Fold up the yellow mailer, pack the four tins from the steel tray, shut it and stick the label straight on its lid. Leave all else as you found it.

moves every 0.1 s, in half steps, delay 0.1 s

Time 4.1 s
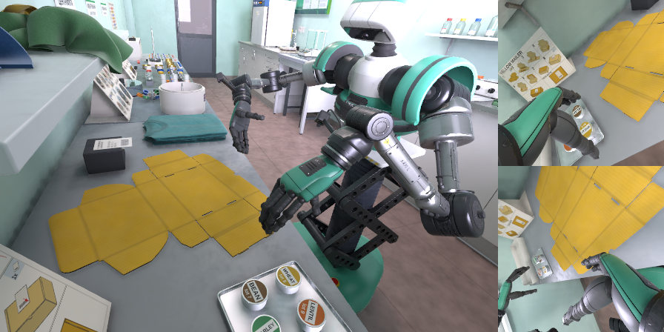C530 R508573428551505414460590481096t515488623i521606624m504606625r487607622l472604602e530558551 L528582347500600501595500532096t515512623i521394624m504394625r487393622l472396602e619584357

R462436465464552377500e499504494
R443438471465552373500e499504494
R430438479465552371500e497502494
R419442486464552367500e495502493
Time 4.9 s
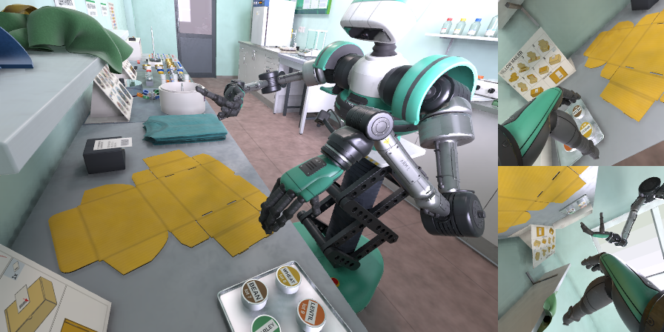C530 R476548420432472433564521426096t515488623i521606624m504606625r487607622l472604602e529558548 L528582347500600500595500532096t515512623i521394624m504394625r487393622l472396602e619584357

R441470521462548401500
R453476525466544411500
R464482528469544420500e492500483
R474486533473542426500
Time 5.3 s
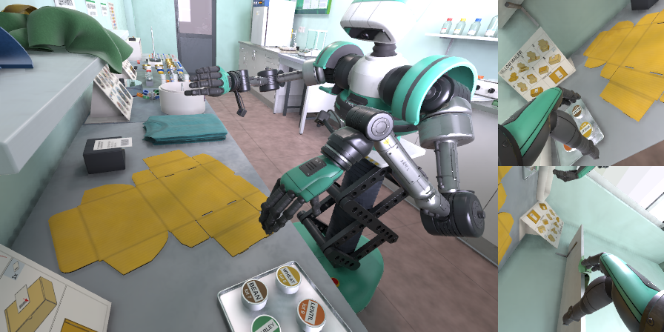C530 R464544426409517462531464412096t515488623i521606624m504606625r487607622l472604602e526556545 L528582347500600501595500532096t515512623i521394624m504394625r487393622l472396602e619584357

R481494538476542431500
R489498543478540435500
R494506546482538435500
R500516548483538438500
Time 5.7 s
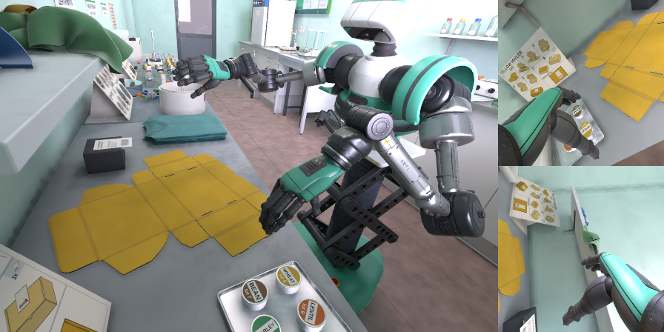C530 R460545434419555481483446417096t515488623i521606624m504606625r487607622l472604602e525556542 L528582347500600501595500532096t515512623i521394624m504394625r487393622l472396602e619584357

R506522549487536438500
R512528550489534440500
R516528550491532442500
R518530549492532447500
